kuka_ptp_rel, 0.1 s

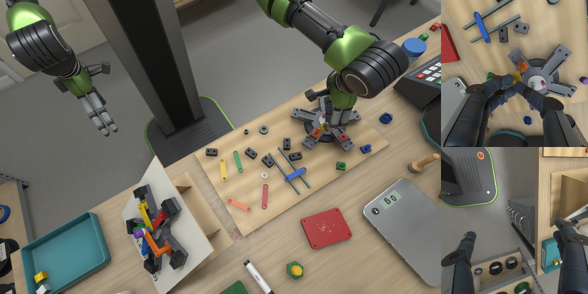R joints 0 -43 129 0 -109 0, 192 -221 164, 29 0 -96, 96 0 29, 126, tips 0 -75 146, 12 74 147, -12 74 147. L joints 6 14 74 -19 -112 -36, 520 294 122, 16 -4 -99, -88 45 -16, 0, tips 0 8 145, 12 -10 147, -12 -4 145. Torso joints 769. Base. Camera 685 -86 697, -40 15 -90, 50 86 -8

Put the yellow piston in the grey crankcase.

L: PTP_REL {A1 2.44, A2 -0.63, A3 1.05, A4 3.72, A5 -0.08, A6 4.92}
L: GRIP(0.6)
